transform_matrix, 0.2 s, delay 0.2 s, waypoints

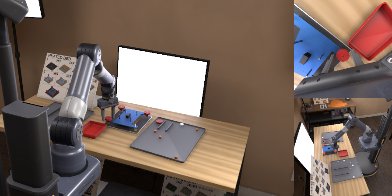R 576 84 50, -1 0 -100, -83 56 0, 50. Base. Camera -966 -744 976, 85 33 -42, 37 -93 3
matrix: -0.563 -0.826 -0.006 0.576 -0.826 0.563 -0.004 0.084 0.007 0.003 -1.000 0.050; gripper: 0.050
base: 0.000 0.000 0.000

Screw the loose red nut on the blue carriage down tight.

matrix: 0.282 -0.960 -0.002 0.576 -0.960 -0.282 -0.009 0.084 0.008 0.005 -1.000 0.051; gripper: 0.048
